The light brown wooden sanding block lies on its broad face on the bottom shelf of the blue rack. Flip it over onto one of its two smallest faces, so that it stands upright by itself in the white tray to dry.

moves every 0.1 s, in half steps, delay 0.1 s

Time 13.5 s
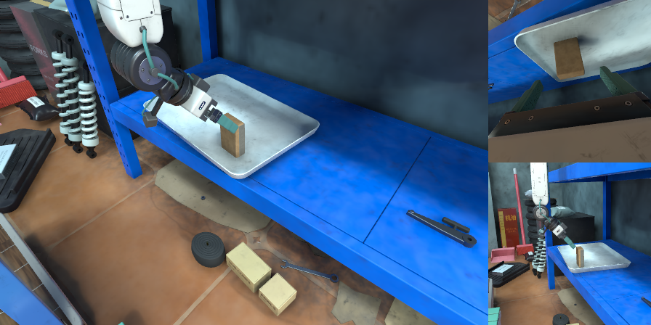C541 R488598400549576543434500575110

R475450477
R484470487
hold
hold
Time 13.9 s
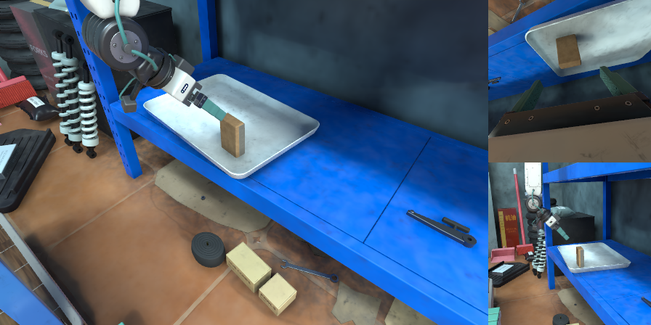C541 R483588395549576543434500575110

hold
R500500500
hold
hold
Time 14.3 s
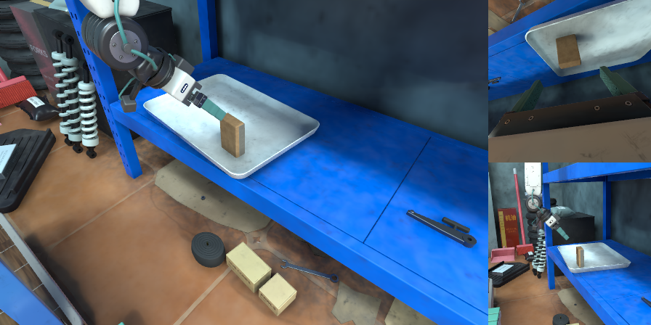C541 R483588395549576543434500575110

hold
hold
hold
hold
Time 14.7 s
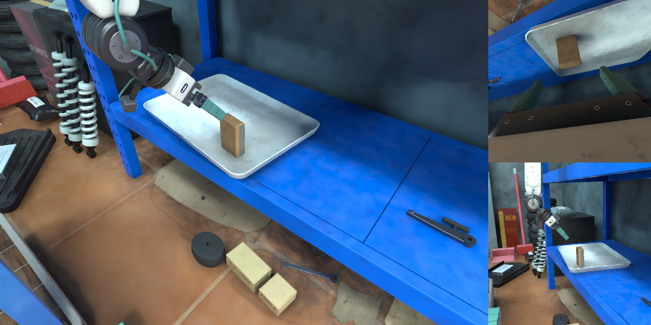C541 R483588395549576543434500575110

done
